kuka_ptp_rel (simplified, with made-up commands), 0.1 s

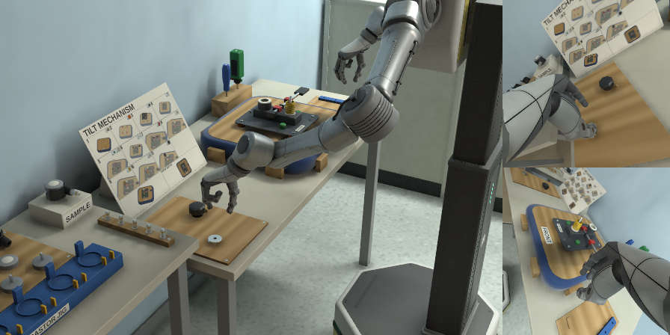R joints 5 72 -49 139 24 -45 34, 404 -256 180, 0 1 -100, 76 65 1, 26, tips 15 29 134, 26 72 136, 7 72 135, -11 43 71. L joints -17 72 -24 102 25 -27 55, 434 589 93, 0 -1 -100, -99 -16 0, 26, tips 14 -21 134, 16 -80 135, 7 -47 80, -11 -43 71. Torso joints 870. Base. Camera -458 1999 1116, 43 -77 -48, -87 -49 0

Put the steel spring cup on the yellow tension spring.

R: GRIP(26.5)
L: PTP_REL {A1 0.27, A2 -0.06, A3 -0.47, A4 -2.02, A5 0.79, A6 1.68, A7 -0.97}
L: GRIP(26.3)
